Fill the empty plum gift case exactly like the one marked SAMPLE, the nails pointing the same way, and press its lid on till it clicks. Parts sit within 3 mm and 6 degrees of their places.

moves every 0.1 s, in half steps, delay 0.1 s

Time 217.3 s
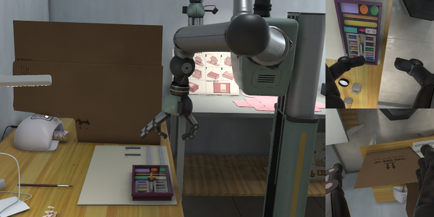C516 R537536667500600500498500400126t500425645i523574647m500574647r477574647e595468720 L514605529493600500600507507045t500532629i523399631m500470630r477397629e552518466

done
